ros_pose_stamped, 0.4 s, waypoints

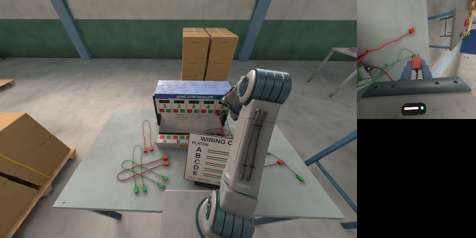R 543 -287 219, -8 -72 -69, -8 -68 73, 24. Base. Camera 5 151 765, 71 1 -70, 1 -100 0
pose: {position: {x: 0.5431, y: -0.2874, z: 0.2195}, orientation: {x: 0.917, y: -0.054, z: -0.019, w: 0.396}}
gripper: {position: 0.0239}
base: {forward: 0.0000, left: 0.0000, turn_left: 0.000}

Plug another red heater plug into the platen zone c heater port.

pose: {position: {x: 0.5403, y: -0.1897, z: 0.2503}, orientation: {x: 0.902, y: 0.146, z: -0.118, w: 0.389}}
gripper: {position: 0.0000}
